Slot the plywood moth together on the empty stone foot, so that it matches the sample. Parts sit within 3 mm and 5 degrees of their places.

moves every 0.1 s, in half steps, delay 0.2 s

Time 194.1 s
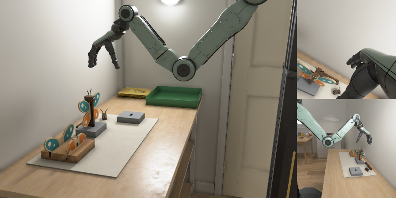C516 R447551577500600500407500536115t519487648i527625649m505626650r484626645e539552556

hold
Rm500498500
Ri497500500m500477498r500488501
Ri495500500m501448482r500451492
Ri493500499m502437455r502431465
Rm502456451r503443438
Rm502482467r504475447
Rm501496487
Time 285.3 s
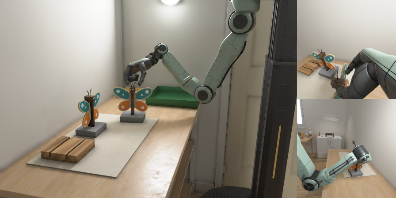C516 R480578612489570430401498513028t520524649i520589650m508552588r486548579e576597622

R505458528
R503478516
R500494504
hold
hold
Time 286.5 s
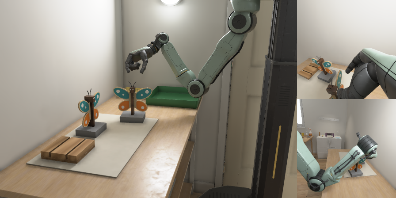C516 R482566621489570430401498513032t519521649i519592650m507553589r486548580e568592630

done
